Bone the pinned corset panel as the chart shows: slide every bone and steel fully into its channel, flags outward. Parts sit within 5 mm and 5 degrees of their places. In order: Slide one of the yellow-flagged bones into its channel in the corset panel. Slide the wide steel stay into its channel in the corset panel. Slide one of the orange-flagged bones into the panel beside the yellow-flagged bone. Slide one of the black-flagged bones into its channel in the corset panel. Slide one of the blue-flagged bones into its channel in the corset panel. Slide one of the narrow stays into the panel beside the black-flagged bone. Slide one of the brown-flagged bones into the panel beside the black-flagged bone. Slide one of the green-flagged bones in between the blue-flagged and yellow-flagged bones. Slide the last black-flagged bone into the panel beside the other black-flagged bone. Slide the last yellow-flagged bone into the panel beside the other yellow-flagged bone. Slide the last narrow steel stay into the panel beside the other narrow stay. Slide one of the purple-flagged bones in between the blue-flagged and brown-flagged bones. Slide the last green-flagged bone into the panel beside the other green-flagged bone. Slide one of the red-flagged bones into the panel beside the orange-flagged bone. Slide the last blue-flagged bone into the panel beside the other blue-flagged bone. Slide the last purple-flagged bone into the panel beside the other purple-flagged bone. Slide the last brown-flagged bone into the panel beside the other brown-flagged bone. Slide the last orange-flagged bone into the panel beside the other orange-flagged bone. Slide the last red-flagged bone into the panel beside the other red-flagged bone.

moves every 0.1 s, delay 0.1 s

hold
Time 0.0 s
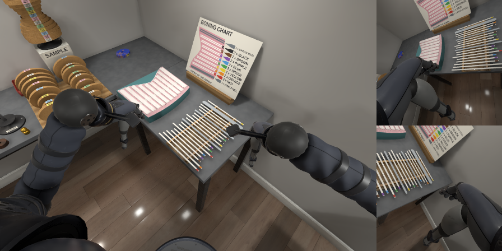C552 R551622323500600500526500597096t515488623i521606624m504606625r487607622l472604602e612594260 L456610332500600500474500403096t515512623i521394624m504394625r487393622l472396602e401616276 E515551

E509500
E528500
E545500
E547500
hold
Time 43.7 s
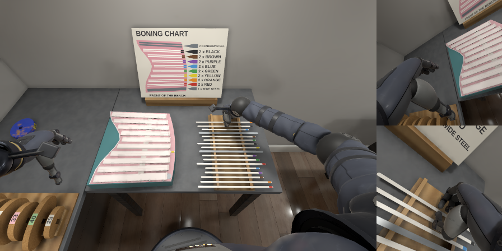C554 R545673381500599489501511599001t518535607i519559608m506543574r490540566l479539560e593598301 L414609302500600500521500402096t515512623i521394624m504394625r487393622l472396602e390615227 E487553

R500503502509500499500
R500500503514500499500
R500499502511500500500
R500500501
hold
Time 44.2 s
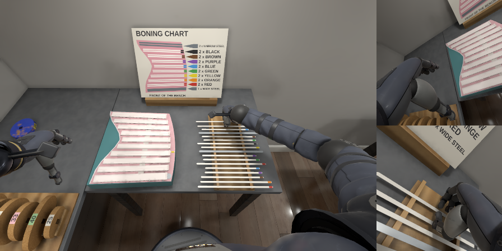C554 R545673383500600504501496600001t518535607i519559608m506543574r490540566l479539560e594601297 L414609302500600500521500402096t515512623i521394624m504394625r487393622l472396602e390615227 E487553

hold
Ri500499500
Rt500504500i500494500
hold
Ri501494499
Rt500499499i500498498r500500499l500500499
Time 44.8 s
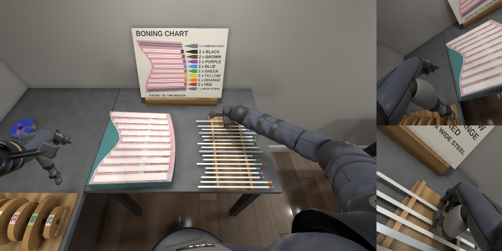C554 R545674383500600504501496600000t518537607i519555609m506543574r490540566l479539560e594601297 L414609302500600500521500402096t515512623i521394624m504394625r487393622l472396602e390615227 E487553

Rt500500498m500500498r500500498l500501498
Rm500500497r500500497
R500498500t500502499i500498499m500500497l501501498
R500494500i500498500m500500498r500501498l501500498
R499487498
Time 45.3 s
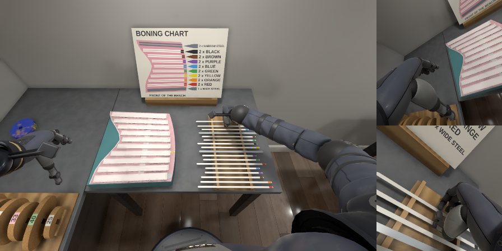C554 R545673382500600504501496600000t517537606i519554608m506544571r490540564l479540558e595601297 L414609302500600500521500402096t515512623i521394624m504394625r487393622l472396602e390615227 E487553

R498480495m500500499
R495477485r500500499
R489479470499500500500
R486486458e516496488
R484494454499499501500
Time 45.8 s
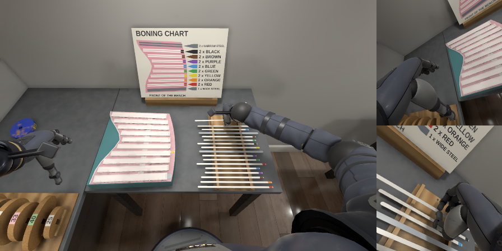C554 R542664375500600504501496600000t517537606i519553608m506544570r490541562l479540556e600599294 L414609302500600500521500402096t515512623i521394624m504394625r487393622l472396602e390615227 E487553

R483500452498499501500
R483501452
R482501453498499501500
R483501453
R484501454e501507490
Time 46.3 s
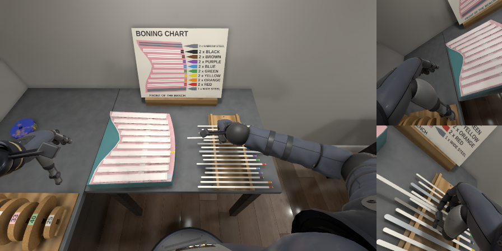C554 R533662350499600502500498600000t517537606i519553608m506544570r490541562l479540556e605601287 L414609302500600500521500402096t515512623i521394624m504394625r487393622l472396602e390615227 E487553

R485501457499499500500
R488500467
R491500478
R495501488499500500500
hold
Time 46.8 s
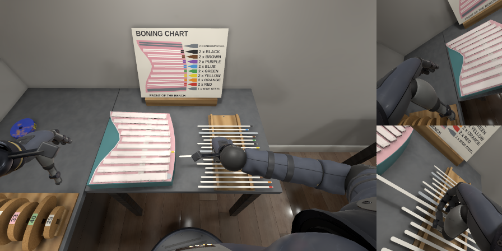C554 R525662330498600501499499600000t517537606i519553608m506544570r490541562l479540556e604605282 L414609302500600500521500402096t515512623i521394624m504394625r487393622l472396602e390615227 E487553

hold
R499500501499500500500
R493501501499502497500
R486503501499504493500
R484506500
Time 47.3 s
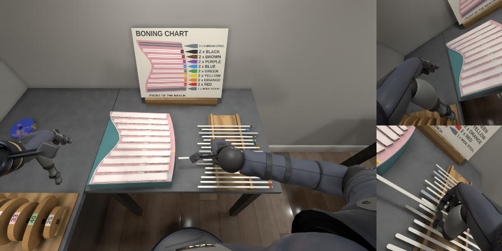C554 R524663329500600500501500600000t517537606i519553608m506544570r490541562l479540556e602607282 L414609302500600500521500402096t515512623i521394624m504394625r487393622l472396602e390615227 E487553

R485507500500501498500
R487505500
R485502499
R477500499
R469500499e472510508
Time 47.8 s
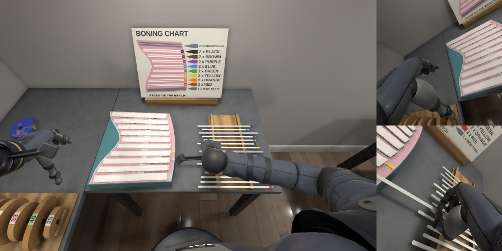C554 R516665329505600499503501600000t517537606i519553608m506544570r490541562l479540556e592613284 L414609302500600500521500402096t515512623i521394624m504394625r487393622l472396602e390615227 E487553

R468500500e471509509
R470500500e472508507
R472500499
R472500499
R472500499
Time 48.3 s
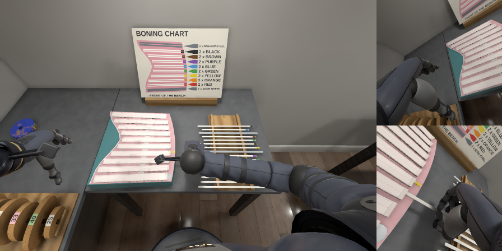C554 R500666329505600499503501600000t517537606i519553608m506544570r490541562l479540556e577618288 L414609302500600500521500402096t515512623i521394624m504394625r487393622l472396602e390615227 E487553

R473500499
R483500500
R494500500
hold
hold
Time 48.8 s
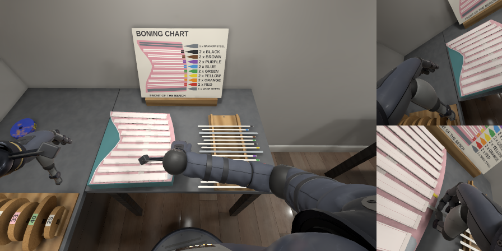C554 R489666329505600499503501600000t517537606i519553608m506544570r490541562l479540556e566620289 L414609302500600500521500402096t515512623i521394624m504394625r487393622l472396602e391615227 E487553

hold
hold
Rt500501500i500499500
R501500500t501500500i500499500
Rt500498500i500502500
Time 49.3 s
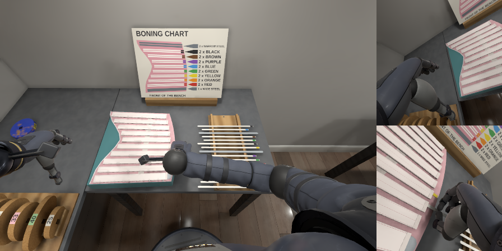C554 R489666329505600499503500600000t517537606i519553608m506544570r490541562l479540556e566620289 L414609302500600500521500402096t515512623i521394624m504394625r487393622l472396602e390615227 E487553

Rt500497500i500503500
Rt500497501i500504500
Rt500499500i499504500m500500501r500500501l500500501
Rt500501500m500500502r500500502l500500502
Rm500500502
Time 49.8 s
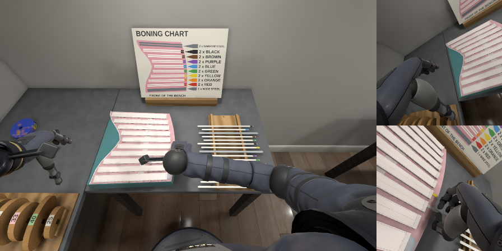C554 R489666329505600499503501600002t517534607i519557608m506544570r490541562l479540557e566620289 L414609302500600500521500402096t515512623i521394624m504394625r487393622l472396602e390615227 E487553

R503499500m500500502r500500502l500500502
R506499500m500500502r500500502
R516497500497500500500
R528494501491499501500e528491503
R539494501488498502500i500500499e539486502
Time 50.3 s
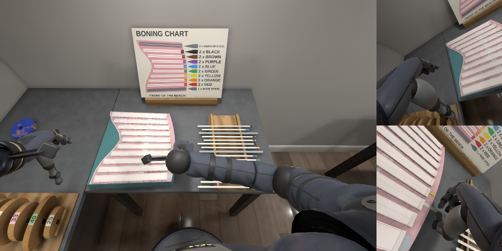C554 R493665329505600498503502600001t517535606i518559608m506543573r490541566l478539559e570620289 L414609302500600500521500402096t515512623i521394624m504394625r487393622l472396602e391615227 E487553

R546496499488498502500e545484497
R549499496489499502500e547482492
R550501495490499502500e547480490
R546502495490499502500e542479490
R540502496491499501500
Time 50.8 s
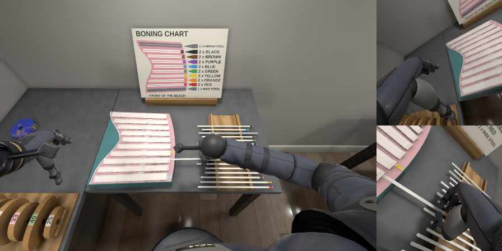C554 R517664327501597477500523597001t517535606i518559608m506543574r490541566l478539559e593611286 L414609302500600500521500402096t515512623i521394624m504394625r487393622l472396602e390615227 E487553

R527503497494500501500
R511506498497500500500
R497506500
R487504500
R475501500500500500500
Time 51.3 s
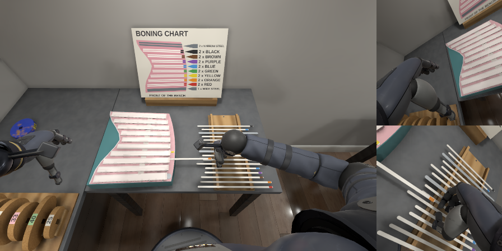C554 R527666325500595468499532595001t517535606i518559608m506543574r490541566l478539559e601607284 L414609302500600500521500402096t515512623i521394624m504394625r487393622l472396602e390615227 E487553

R460499499
R449498499
R445498499
R447498499e452512515
R451498499
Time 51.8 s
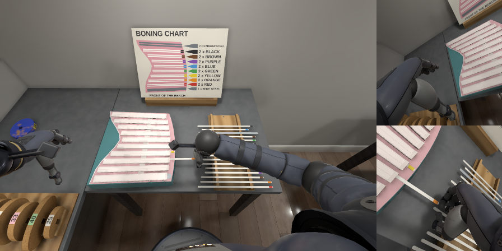C554 R506666325500595468499532595001t517535606i518559608m506543574r490541566l478539559e583615289 L414609302500600500521500402096t515512623i521394624m504394625r487393622l472396602e390615227 E487553

R462498499
R475498499
R486497500
R493498500
R495499500
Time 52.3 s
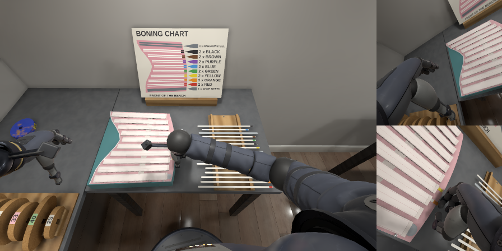C554 R488664324500595468499532595001t517535606i518559608m506543574r490541566l478539559e566618294 L414609302500600500521500402096t515512623i521394624m504394625r487393622l472396602e390615227 E487553

R496500500
R496501499
hold
Ri500500501
R500501500
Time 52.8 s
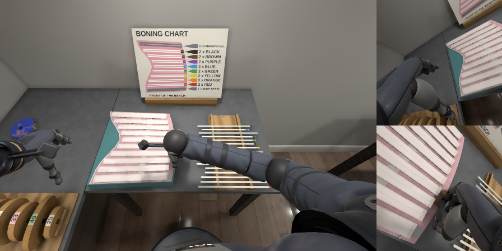C554 R486664324500595468499532595001t517535606i518559607m506543574r490541566l478539559e564618294 L414609302500600500521500402096t515512623i521394624m504394625r487393622l472396602e390615227 E487553

Ri500501501
R503499500501500500500
R509496501503500500500
R519494509504500500500
R532496521504501500500
R540499531504501500500e534487504
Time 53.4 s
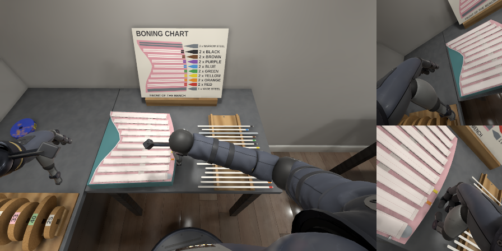C554 R492662327500596473499527596001t517535606i518559608m506543574r490541566l478539559e569617294 L414609302500600500521500402096t515512623i521394624m504394625r487393622l472396602e391615227 E487553

R542502535503500500500
R540503537504500500500
R540503537504501500500
R540503536504501500500
R540503536505500501500
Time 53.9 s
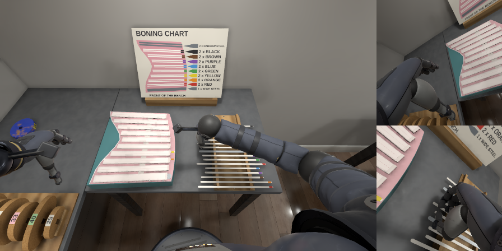C554 R514664347500598480500520598001t517535606i518559608m506543574r490541566l478539559e585610294 L414609302500600500521500402096t515512623i521394624m504394625r487393622l472396602e390615227 E487553

R541504536505500500500e522485500
R541505537504501500500e518485502
R539506536504501500500
R538509535504501500500
R532510529503500500500
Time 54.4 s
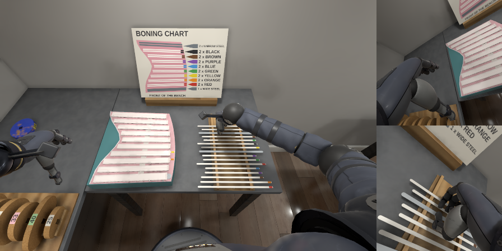C554 R538667369500599488501512599001t517535606i518559608m506543574r490541566l478539559e596603295 L414609302500600500521500402096t515512623i521394624m504394625r487393622l472396602e390615227 E487553

R523509520
R513506511
hold
hold
R500500500
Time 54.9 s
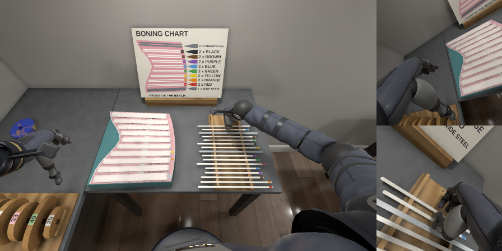C554 R545670375500599489501511599001t517535606i518559608m506543574r490541566l478539559e596602295 L414609302500600500521500402096t515512623i521394624m504394625r487393622l472396602e390615227 E487553

hold
hold
R500505500
R500510500501501500500
R500510500
R500506501502500500500
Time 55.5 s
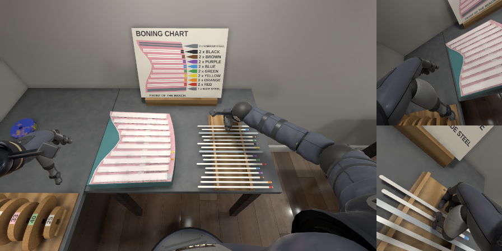C554 R545673375500599490502510599001t517535606i518559608m506543574r490541566l478539559e595603295 L414609302500600500521500402096t515512623i521394624m504394625r487393622l472396602e390615227 E487553

R501502503508500500500
R500500503514500500500
R500500502511500500500
hold
hold
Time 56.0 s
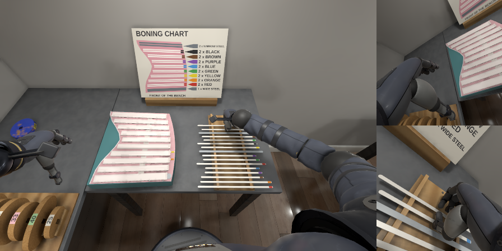C554 R545674377500600504502496600001t517535606i518559608m506543574r490541566l478539559e596605291 L414609302500600500521500402096t515512623i521394624m504394625r487393622l472396602e390615227 E487553

R500501500
Ri500499500
Rt500504501i500495500
hold
Rt500503500i501494499
